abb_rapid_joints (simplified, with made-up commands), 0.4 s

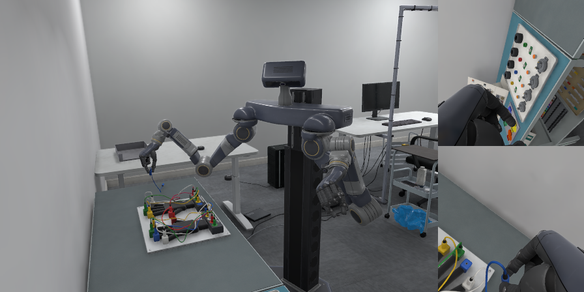R joints 55 52 -14 86 38 -104 -9, 486 -476 951, 3 17 -98, 98 -19 -1, 0, tips 14 36 125, 16 57 127, 7 44 64, -10 42 57, -21 42 52. L joints 96 43 -39 136 51 -104 -41, 321 447 995, 20 61 -77, -95 31 0, 11, tips 15 -28 124, 15 -66 126, 6 -43 74, -10 -40 66, -22 -39 60. Torso joints 501. Base. Camera 1158 919 1451, -61 -76 -25, -77 63 -4
T_ROB_R: MoveAbsJ [55.5,52.2,-14.0,86.4,38.4,-103.6,-8.5], v10, fine, tool0;
T_ROB_R: g_MoveTo 0.2;
T_ROB_R: Set_thumb [14.5,35.6,124.6];
T_ROB_R: Set_index [16.4,57.3,126.9];
T_ROB_R: Set_middle [6.6,44.4,63.8];
T_ROB_R: Set_ring [-10.2,42.5,57.0];
T_ROB_R: Set_little [-21.4,41.6,51.8];
T_ROB_L: MoveAbsJ [95.9,43.4,-38.7,136.2,50.9,-103.8,-41.0], v10, fine, tool0;
T_ROB_L: g_MoveTo 11.2;
T_ROB_L: Set_thumb [15.1,-28.2,124.1];
T_ROB_L: Set_index [15.1,-65.6,125.7];
T_ROB_L: Set_middle [6.4,-43.2,74.1];
T_ROB_L: Set_ring [-10.1,-40.3,66.2];
T_ROB_L: Set_little [-21.5,-39.4,59.7];
Set_torso [500.9];
Set_base [0.0,0.0,0.0];

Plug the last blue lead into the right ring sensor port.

T_ROB_R: MoveAbsJ [51.9,54.9,-10.9,71.5,49.8,-102.8,-18.1], v150, fine, tool0;
T_ROB_R: g_MoveTo 0.0;
T_ROB_R: Set_thumb [16.1,45.4,121.6];
T_ROB_R: Set_index [17.8,46.4,123.6];
T_ROB_R: Set_middle [6.6,45.1,63.2];
T_ROB_R: Set_ring [-10.3,42.5,56.8];
T_ROB_R: Set_little [-21.5,41.4,51.5];
T_ROB_L: g_MoveTo 11.3;
T_ROB_L: Set_thumb [15.1,-28.8,124.3];
T_ROB_L: Set_index [14.6,-65.7,125.7];
T_ROB_L: Set_middle [6.3,-43.3,74.3];
T_ROB_L: Set_ring [-10.1,-40.4,66.5];
T_ROB_L: Set_little [-21.0,-39.5,59.1];
